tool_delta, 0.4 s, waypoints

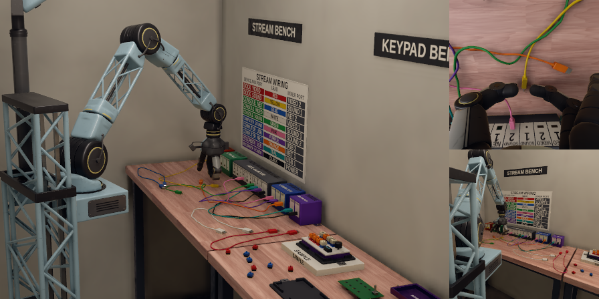R -41 776 2816, 0 100 0, -26 0 97, 20, tips 0 -23 157, 30 124 157, 0 20 160, -30 125 157. Base. Camera 818, 0 23 97, 100 -1 0

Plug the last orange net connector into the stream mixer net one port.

R503503506499500500501t500500500i500500500m500500500r500500500 B500500500
